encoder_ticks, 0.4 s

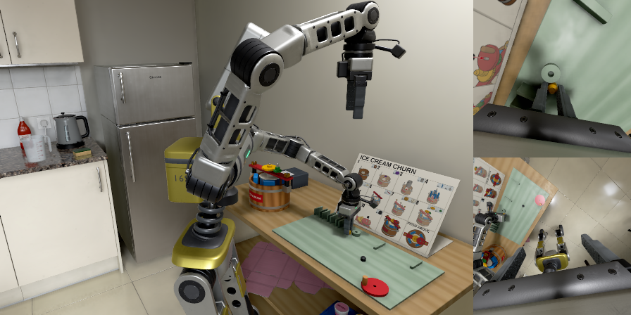R joints 158 11 -130 66 -25 106 -141, 391 -100 575, 0 0 -100, 0 -100 0, 110. L joints 62 49 -85 82 -107 72 5, 472 295 23, 0 0 -100, -50 -87 -1, 19. Torso joints 468. Base. Camera 256 -942 712, -18 94 -30, 98 18 -2
3841,2177,568,2801,1762,3249,445,110,2756,2606,1085,2984,835,2869,2105,19,468,0,0,2048

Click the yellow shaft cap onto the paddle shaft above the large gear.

3841,2177,568,2801,1763,3249,445,110,2762,2614,1089,2998,839,2879,2108,0,467,0,0,2048
